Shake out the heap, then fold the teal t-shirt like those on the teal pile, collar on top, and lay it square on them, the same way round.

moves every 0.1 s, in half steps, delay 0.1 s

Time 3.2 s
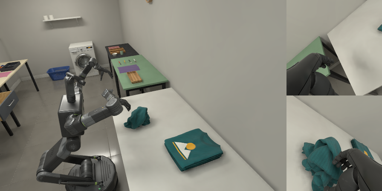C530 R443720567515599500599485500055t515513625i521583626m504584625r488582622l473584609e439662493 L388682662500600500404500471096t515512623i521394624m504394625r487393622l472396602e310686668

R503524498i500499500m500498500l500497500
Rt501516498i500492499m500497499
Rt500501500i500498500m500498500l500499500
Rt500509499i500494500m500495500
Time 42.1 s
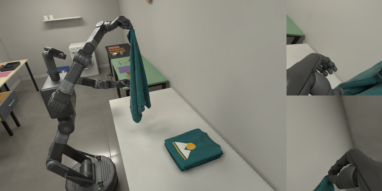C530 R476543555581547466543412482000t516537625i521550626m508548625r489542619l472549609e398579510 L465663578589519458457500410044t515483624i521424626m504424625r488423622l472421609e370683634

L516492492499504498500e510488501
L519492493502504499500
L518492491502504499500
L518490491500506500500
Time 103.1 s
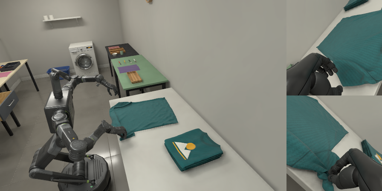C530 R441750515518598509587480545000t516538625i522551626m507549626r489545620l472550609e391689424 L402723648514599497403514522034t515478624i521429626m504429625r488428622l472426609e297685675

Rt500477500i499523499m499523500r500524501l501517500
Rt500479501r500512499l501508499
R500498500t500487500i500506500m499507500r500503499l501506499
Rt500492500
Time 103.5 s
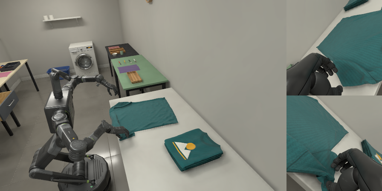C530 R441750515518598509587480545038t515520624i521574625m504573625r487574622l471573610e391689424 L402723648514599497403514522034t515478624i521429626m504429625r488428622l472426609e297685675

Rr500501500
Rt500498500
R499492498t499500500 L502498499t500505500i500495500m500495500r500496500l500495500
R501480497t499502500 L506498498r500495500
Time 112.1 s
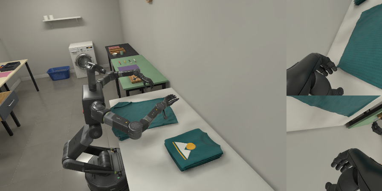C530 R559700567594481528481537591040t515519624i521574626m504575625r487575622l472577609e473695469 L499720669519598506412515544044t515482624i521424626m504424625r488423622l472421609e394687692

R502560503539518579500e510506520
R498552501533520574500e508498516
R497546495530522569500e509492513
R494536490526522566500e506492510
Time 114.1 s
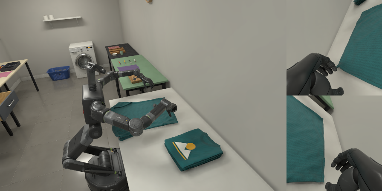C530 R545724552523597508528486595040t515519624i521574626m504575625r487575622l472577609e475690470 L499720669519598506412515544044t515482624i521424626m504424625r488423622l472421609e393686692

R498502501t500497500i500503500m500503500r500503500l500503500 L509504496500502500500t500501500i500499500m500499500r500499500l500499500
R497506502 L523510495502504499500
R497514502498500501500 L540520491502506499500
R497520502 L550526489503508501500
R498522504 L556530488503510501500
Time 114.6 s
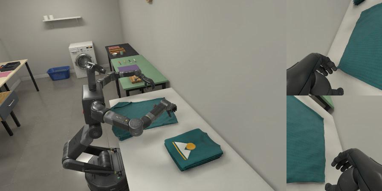C530 R545726552523597507528486595045t515517624i521577626m504578626r487577622l472580609e475690470 L503723669520598506413515546045t515483624i521423626m504423625r488422622l472421609e398688691

R497524502 L556530488503510501500
R497524502 L555530489503510498500
R496526500 L552532488503512498500
R497528502501500502500 L550536489503514498500
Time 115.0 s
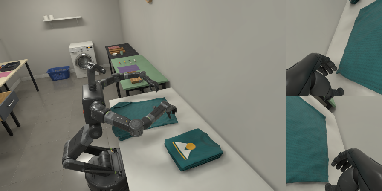C530 R545731553523597507528487595045t515517624i521577626m504578626r487578622l472580609e475692471 L515729666520598506416513553045t515483624i521423626m504423625r488422622l472421609e410691685

R497532502 L548540490504514500500
R498538504 L540544491504516500500
R497540502 L527546494504516500500
R496538500498500501500 L512542497
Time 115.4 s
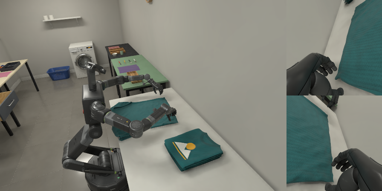C530 R544738553522597507528487595045t515517624i521577626m504578626r487578622l472580609e474696471 L525738664521598507422512561045t515483624i521423626m504423625r488422622l472421609e421695676

R497530499 L503534498502504499500
R498528501 L497528499
R498528501 L496528500
R497530499 L498528501
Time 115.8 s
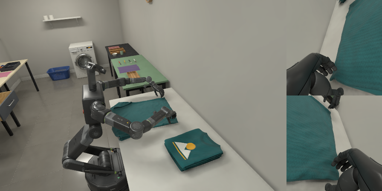C530 R544745554521598507528487595045t515517624i521577626m504578626r487578622l472580609e474699472 L527746664521598507425512565045t515483624i521423626m504423625r488422622l472421609e423699673

R499526498 L500528500
R497522499 L499522498e502506496
R497516499 L497514499
hold
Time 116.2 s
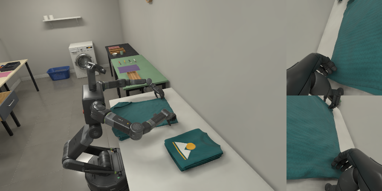C530 R544751554521598507528487595045t515517624i521577626m504578626r487578622l472580609e474701473 L527751664521598507425512565045t515483624i521423626m504423625r488422622l472421609e424701672

hold
Lt500502500
Rt501499501
hold
Rt501505501i500494500m500495500r500495500l500495500 Lt500496501i500505500m500505500r500505500l500504500
R497504499t501505500
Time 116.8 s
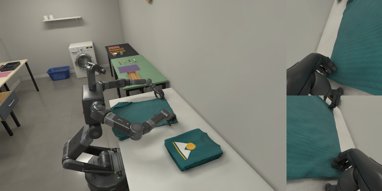C530 R544751554521598506528487595045t514517624i521577626m504578626r487578622l472580609e474702473 L527752664521597507425512565045t515483624i521423626m504423625r488422622l472421609e424701672

Rt501505500i500494500m500495500r500495500 Lt500496500i500506500m500505500r500505500l500504500
R498504501t501506500i500494500m500494500r500495500l500495500 Lt500495500i500506500m500505500r500505500l500504500
Rt501506500i500494500m500494500r500495500l500495500 L499502498t500494500i500506500m500505500r500505500l500504500
Rt501506500i500494500m500494500r500495500l500495500 Li500506500m500505500r500505500l500504500
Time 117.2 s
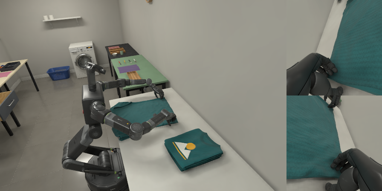C530 R544751553521598506528488595036t514519625i521570626m504572626r487572622l472574609e474702473 L527752664521598507425511565036t515480625i521430626m504429625r488428622l472425609e424701672

Rt501507500i500494500m500494500r500495500l501495500 L499502498499500498500t501494500i500506500m500505500r500505500l500505500
R498502501t501507500i500494500m500494500r500495500l501495500 Lt501494500i500506500m500505500r500505500l500505500
Rt501507500i500494500m500494500r500495500l500495500 Lt501493500i500506500m500505500r500505500l500505500
Rt501508500i500493500m500494500r500494500l500495500 Lt501493500i500506500m500505500r500505500l501506500
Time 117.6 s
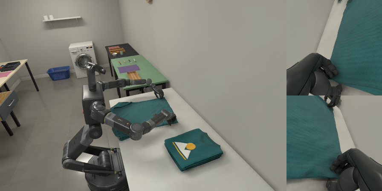C530 R544751553521598506528488595023t514525625i521562626m504564626r487565622l473568609e474702473 L527752664521597507425512565024t514475625i521437626m504435625r488435622l472431609e424701672

Rt501507499i500493499m500494499r500494500l500495500 Lt501493499i500506499m500505500r500505500l501506500
Rt501508499i500493499m500494499r500494500l500494500 L497500499t501493499i500506499m500505500r500505500l500506500
Rt501507500i500494500m500494500r500494500l500494500 Lt501493500i500506500m500505500r500505500l500506500
R497500499t501505500i500495500r500494500l500494500 Lm500505500r500505500l500506500
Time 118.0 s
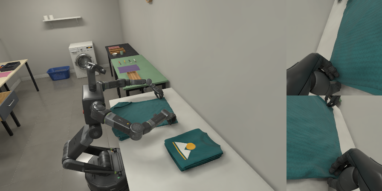C530 R544752554521598506528488595008t514532625i521554625m504556625r487558622l472561609e474702473 L527752664521597507425512565010t514468624i521444625m504441625r488441622l473438610e424701672

Rt501505500i500494499m500495500r500494500l500494500 Lt500495500i500505500m500505500r500505500l500506500
Rt501507500m500494500r500494500l500494500 Lt500494500i500506499m500505500r500505500l500506500
Rm500494500r500494500l500494500 Lt500493500m500505500r500505500l500506500
Rt501509499 Lt500492500m500506500r500505500l500505500
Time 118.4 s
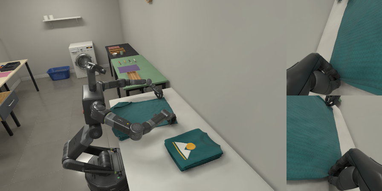C530 R544752554521598507528487595000t514536625i522550626m504551626r487551622l472554610e474702473 L527752664522597507425512565000t515463625i521449626m504447626r488447622l472446610e423701672

Rm501498499 Lt500491499r500505500
Rt502519493i498490496m501495497 Lt502482494i499510496m500504498
Rt504533485i497482492m501491495 Lt504468487i498518492m501508496
Rt506543476i496476488m501487493 Lt503474490i498516494m501506497
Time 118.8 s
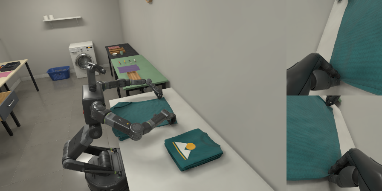C530 R544752553521598507528487595000t515538626i522551626m504549626r487547622l472550610e474702473 L527752664521597507425512565000t514460626i522448626m504452626r488453622l472451610e423701672

Lt503477491
Rm502490494 Lt503476491
Rt506534481i496477489m500492495 Lt503475490m500506497
Rt505527486i497482491m500494496 Lt503475489
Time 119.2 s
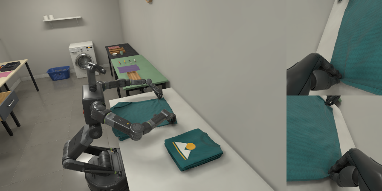C530 R544752554521598507528487595000t514545624i522550626m505544624r487547622l472550610e474702473 L527752664522597507425512565000t515456625i527451625m505453626r488453622l472451610e423701672

Rt503519492i497486494m500497498 Lt503475489i493514494m500507496
Rt503517493i498487494 Lt504475489m501508496
Lt504476489i494515493
Lt506476489i497518492
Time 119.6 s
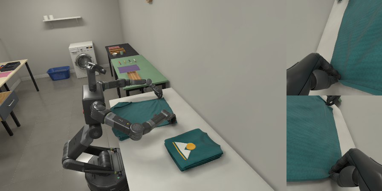C530 R544752554521598507528487595000t513545624i521551626m504546625r487547622l472550610e474702473 L527752664521597507425512565000t512452624i522449626m502452626r488453622l472451610e423701672

Rt503520491i495485493m501495497 Lt507475489m502510495
Rt503523489i494483493m501494497 Lt507475488m502510494
Rt504527486i493482492m501493496 Lt507474488i498520491
Rt505530483i494479490m500492495 Lt507473487
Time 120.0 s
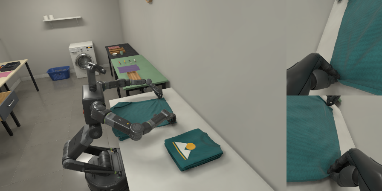C530 R544752554521598507528487595000t514546623i523551626m505545625r487547622l472550610e474702473 L527752664522597507425512565000t511452624i521448626m502451626r488453622l472451610e423701672

Rt504524488i497482492m499494496 Lm503510495
Rt502519491i497485493m498495497 Lt507472486i497521490
Rt503517493i497485494
Rt504521490i497483492m500495497 Lt507471485i497522490m503511494
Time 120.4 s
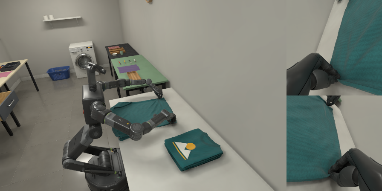C530 R544752554521598507528487595000t514546623i522551626m504545624r487547622l472550610e474702473 L527752664522597507425512565000t512451623i522449626m502451626r488453622l472451610e423701672

Rt503515493i498485494m500496498 Lt507471485
Rt504519491i498483493m501495498
Rt504522489i496481492m502495497 Lt507471484i496520490m501513493
Ri496482492m501495497 Lt507470484i496521490
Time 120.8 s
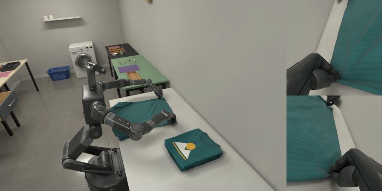C530 R544752554521598507528487595000t513546623i520552626m504545625r487547622l472550610e474702473 L527752664522597507425512565000t512450623i522450625m504449627r488453622l472451610e423701672

Rt504517492i499484493m500496497 Lt507469483m500515492
Rt503521490i496483493m500495497 Li496520490
Lt506469482m498518490
Rt502513494i494491496m501496498 Li497519490
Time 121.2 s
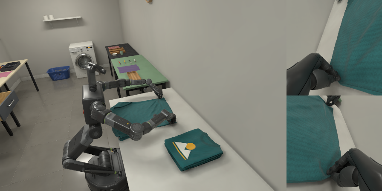C530 R544752554521598507528487595000t515548623i526546624m504546625r487547622l472550610e474702473 L527752664522597507425512565000t512448623i521454624m503447628r488453622l472451610e423701672

Rm500496498 Lt508468481
Lt508467481i497519490
Lt508467480
hold
Li497519489
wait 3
Li497518491
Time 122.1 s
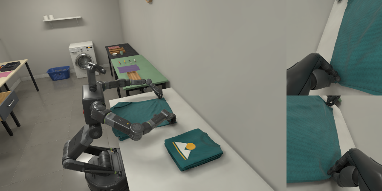C530 R544752554521598507528487595000t513548622i524548625m504546625r487547622l472550610e474702473 L527752664522597507425512565000t512448622i521455624m502448628r488453622l472451610e423701672

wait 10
R501496502 L498496501
R503492505e505492508 L499492503
R507488507 L500488504
R509486511 L499484506
R509486511 L499484506
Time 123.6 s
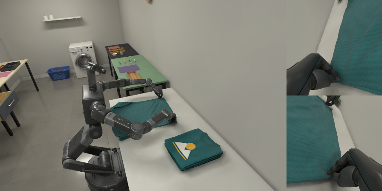C530 R545751554521598507528487595000t513548622i524548625m504546625r487547622l472550610e475701474 L527751665522597507425512565000t512448622i521455624m502448628r488453622l472451610e424701672

R509484511 L500484507
R508486509 L499488506
R506490506 L499490503
R502494503 Lt503508503i500496501m502502498r500496500l500498500
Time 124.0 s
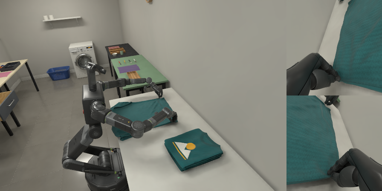C530 R547749556521598507528488595000t513548622i524548625m504546625r487547622l472550610e476700477 L527749666522597507425512565000t512448622i521455624m502448628r488453622l472451610e424700672

Lt503510503i500495500l501496500
Lt502509503i501495501
Lt502508502m500503498
Lt501508502m500503498
